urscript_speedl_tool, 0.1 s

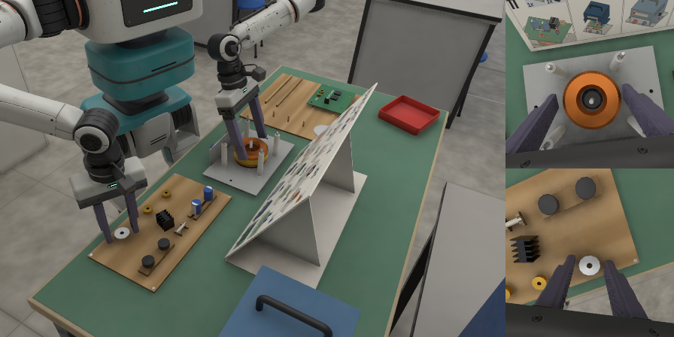R -243 666 557, 0 100 0, -85 0 -53, 45. L 33 635 839, 30 94 -16, -47 0 -88, 99. Base. Camera 686, 3 65 76, 100 -5 0

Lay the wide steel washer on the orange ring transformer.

speedl(in_tool([-0.005, 0.000, 0.009, 0.00, 0.00, 0.00]), a=5) # right
rq_move(165) # right
speedl(in_tool([0.170, -0.126, -0.098, -0.04, -0.23, -0.01]), a=5) # left
rq_move(59) # left
set_base([0.000, 0.000, 0.00])
